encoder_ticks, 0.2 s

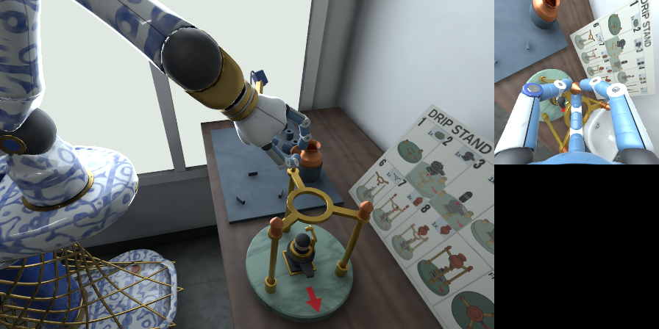R joints 4 18 -32 101 58 43 -18, 596 -198 265, 66 9 -75, 49 -81 33, 14, tips 0 -16 144, 13 7 144, -12 7 144. Torso joints 496. Base. Camera 430 -582 574, 15 75 -64, 98 -20 -1
2099,2256,1682,3203,2703,2538,1848,14,0,-16,144,13,7,144,-12,7,144,496,0,0,2048

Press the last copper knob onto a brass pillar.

2098,2256,1686,3214,2714,2522,1836,0,0,-2,137,-6,-4,131,7,-4,131,496,0,0,2048
